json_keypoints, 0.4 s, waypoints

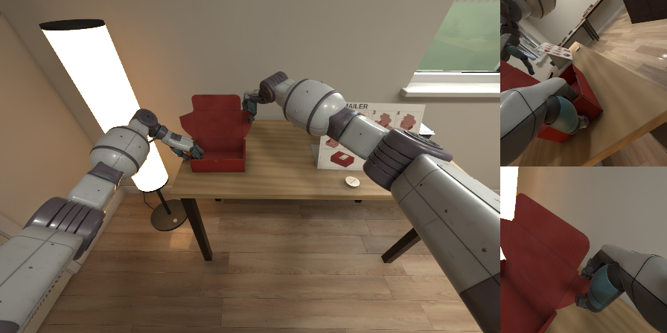R 1033 8 968, 17 18 -97, 93 30 22, 27, tips 22 33 153, 30 80 155, 6 82 155. L 894 276 816, 18 -11 -98, 3 99 -11, 4, tips 22 -58 151, 29 -83 154, 6 -83 154. Base. Head 0 43. Camera 214 0 1411, 73 0 -68, 0 -100 0
{"right": {"points": [1012.3, -13.5, 1083.9, 1011.1, 0.8, 962.5, 1054.8, 14.9, 972.8], "thumb": [21.6, 33.3, 153.5], "index": [30.1, 79.5, 154.9], "middle": [5.9, 82.0, 154.6]}, "left": {"points": [872.3, 289.2, 932.8, 893.9, 287.6, 814.2, 893.1, 263.7, 816.8], "thumb": [21.8, -58.2, 151.3], "index": [29.2, -82.6, 153.9], "middle": [5.6, -82.7, 153.7]}, "base": [0.0, 0.0, 0.000], "head": [0.000, 0.751]}

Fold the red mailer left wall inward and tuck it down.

{"right": {"points": [1002.0, -18.2, 1085.3, 1007.6, 1.2, 966.0, 1038.0, 3.4, 971.9], "thumb": [21.7, 41.6, 153.5], "index": [30.1, 69.7, 155.0], "middle": [5.9, 73.6, 154.7]}, "left": {"points": [872.1, 289.3, 933.0, 893.8, 285.5, 814.6, 893.1, 265.4, 816.9], "thumb": [23.4, -69.0, 147.2], "index": [29.1, -71.3, 150.8], "middle": [5.8, -74.6, 150.5]}, "base": [0.0, 0.2, 0.001], "head": [0.001, 0.752]}
